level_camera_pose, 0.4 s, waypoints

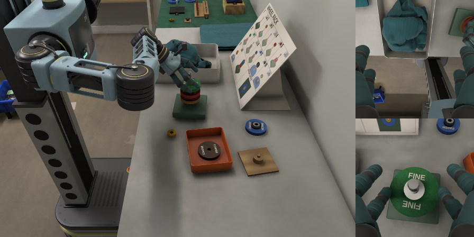R 33 576 860, 71 71 -1, -2 0 -100, 82, tips 19 -49 131, 19 49 131, -19 41 133, -19 -42 133. L 37 319 1109, 0 100 0, -1 0 -100, 112, tips 19 66 131, 19 -66 131, -19 -66 131, -19 66 131. Base. Camera 716, -2 66 75, 100 3 0
R508644465571571499498500400082t500500500i500500500m500500500r500500500 L509580527500600500499500400112t500500500i500500500m500500500r500500500 B500500500

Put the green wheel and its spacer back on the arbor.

R508644465571571499498500400093t500494500i500505500m500506501r500494501
